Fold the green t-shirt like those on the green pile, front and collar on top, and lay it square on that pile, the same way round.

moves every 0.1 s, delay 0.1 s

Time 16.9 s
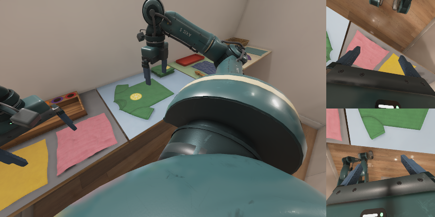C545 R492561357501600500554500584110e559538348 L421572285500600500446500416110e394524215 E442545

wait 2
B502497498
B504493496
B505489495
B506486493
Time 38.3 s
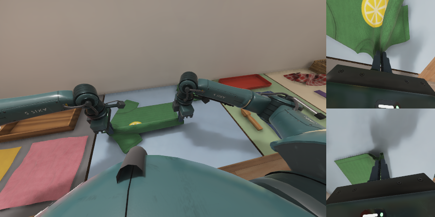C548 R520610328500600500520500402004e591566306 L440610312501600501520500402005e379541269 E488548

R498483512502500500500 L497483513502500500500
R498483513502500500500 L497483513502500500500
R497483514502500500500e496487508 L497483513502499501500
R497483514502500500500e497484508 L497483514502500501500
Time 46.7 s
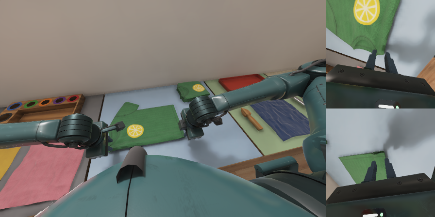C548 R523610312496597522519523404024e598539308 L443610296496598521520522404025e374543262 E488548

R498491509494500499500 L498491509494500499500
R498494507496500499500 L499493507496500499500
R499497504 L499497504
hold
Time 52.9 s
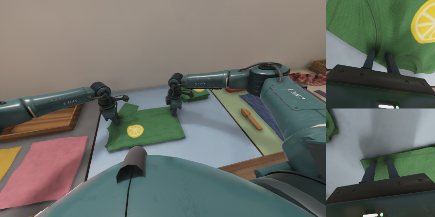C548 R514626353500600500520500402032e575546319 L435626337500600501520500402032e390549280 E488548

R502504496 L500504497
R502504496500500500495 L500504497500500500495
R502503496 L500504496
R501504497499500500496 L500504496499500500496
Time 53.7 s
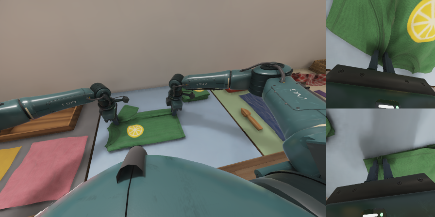C548 R514626351500600500521500402014e577546318 L435626334501600500520500402014e389549279 E488548

R502503496 L500504496
R502504497500501500495 L500504496499500501495
R501504497499501500495 L500504496499500501495
R501504497499500499500 L500504497
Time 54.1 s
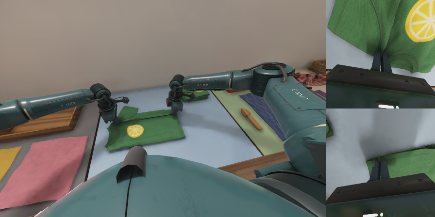C548 R515626350499600500520501402004e578546318 L436626333500600500520500402005e389549278 E488548

L500504497
hold
R501504498499500500490 L500504498499500500490
hold
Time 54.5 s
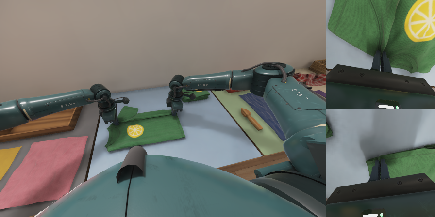C548 R515626349500600500520500402004e578546318 L436626333500600501520501402004e388549278 E488548

hold
hold
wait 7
R501500498 L500501498
R502497496 L500498496
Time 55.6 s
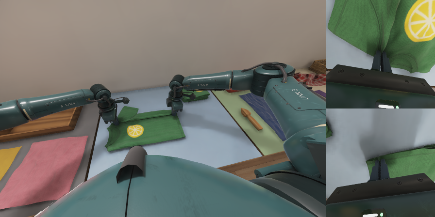C548 R515626349500600500520500402004e578546318 L436626333500600500520500402004e388549278 E488548

R502492495 L500493495
R502487495 L500487495
R502484493 L500484494
R503483491 L501483491
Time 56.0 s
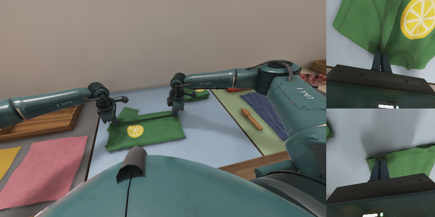C548 R515622347500600499520499402003e580544317 L436622331500600500520500402004e387548277 E488548

R503482490 L502483490
R503483490 L502483490
R503484488 L502484488
R503484488 L503484488
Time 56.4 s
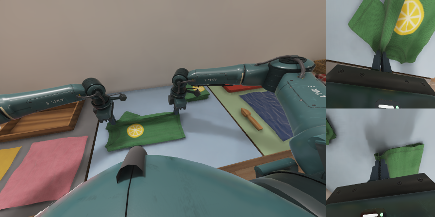C548 R516615342500600499520499402003e583541316 L437615326500600500520500402004e384544275 E488548

R503484487 L503484487
R503484487 L503485487
R503485487 L503485486
R503486486 L503485486499500500500
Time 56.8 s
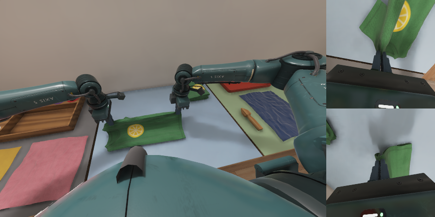C548 R518608337500600499520499402003e587537314 L438608321500600500520500402004e382541272 E488548

R503485485499500499500 L503485486
R503485485 L503485486498500499500
R503486485498500499500 L504486485498500499500
R504486485 L504486485498500500500
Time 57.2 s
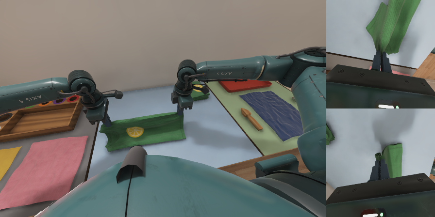C548 R519601331500600498520498402003e590535313 L439601314501600498520498402004e380539270 E488548

R504487485498500500500 L503486485498500500500
R504487484498499500500 L503487484498500500500
R504488483498500499500 L504489483498500499500
R504490483498500499500 L504490483498500499500
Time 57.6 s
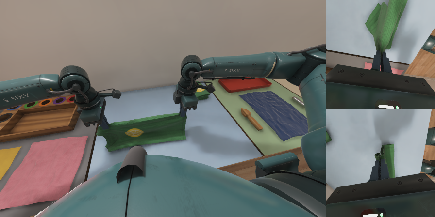C548 R520596324501600496521496402003e593532311 L440596308501600496520496402004e378536268 E488548

R504491482498500499500 L504491482498500500500
R504492482498500500500e504493496 L504492482498500500500
R504493483498500500500 L504493483498500499500e497494495
R503495485498500500500 L503494485498500499500
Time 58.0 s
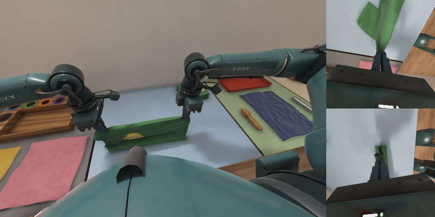C548 R522592316501600493520493402003e595530310 L442592300501600493520493402004e377535266 E488548

R502497488498500499500 L502496488498500500500
R502498492 L502499492
L501499496
hold
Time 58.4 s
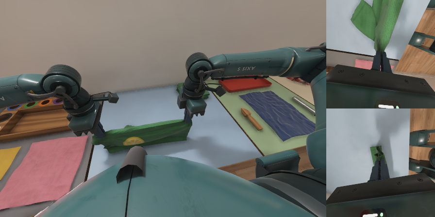C548 R523590312502600491520491402003e596529309 L443590295502600491520491402004e376533264 E488548

L500500500
hold
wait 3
R500502500499500500500 L500502501499500500500
R499505501498500500500 L500505502498500499500
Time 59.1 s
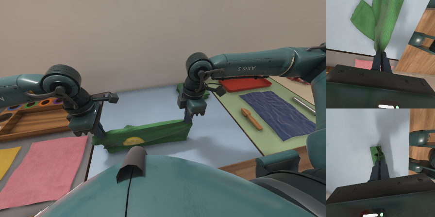C548 R523590312502600491520491402003e596529309 L443590295502600491520491402004e376533264 E488548

R499507504496500499500 L499508503497500499500
R499509506495500499500 L498509505496500499500
R498510507495499499500 L498510508495500499500
R498511508495500499500 L499511509494500499500
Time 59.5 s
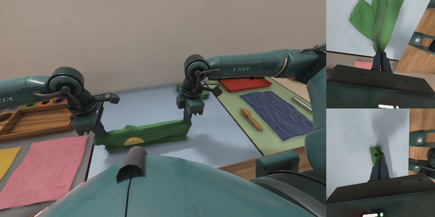C548 R523593313503599486520486403003e595530310 L443593297503599487520487403004e376535265 E488548

R498511509495500499500 L498511510495500499500
R498510510495500499500 L497510511495500499500
R497509511496500499500 L497509511495500499500
R497508513496500499500 L498509511496500499500
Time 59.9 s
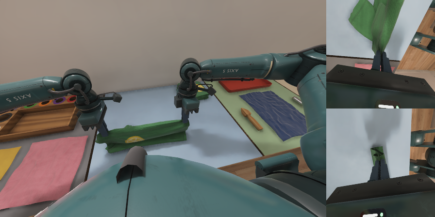C548 R522598317504598479520478404003e592533312 L442598301504598479520478404004e379538269 E488548

R497509513495500499500 L498509512496500499500
R497509512495500499500 L497509512495500499500
R497509512496500499500 L497509512495500499500
R498509512496500499500 L497509512496500499500
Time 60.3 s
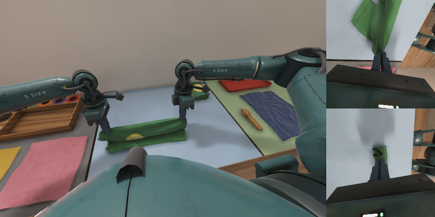C548 R520601322506596472520471406003e587536314 L441601306506596472520471406004e381540272 E488548

R498509511496500500500 L497509512496500499500
R498510511496500500500 L497510511496500499500
R497510512496500499500 L498510511496500499500
R497510512496500499500 L498510511496500499500
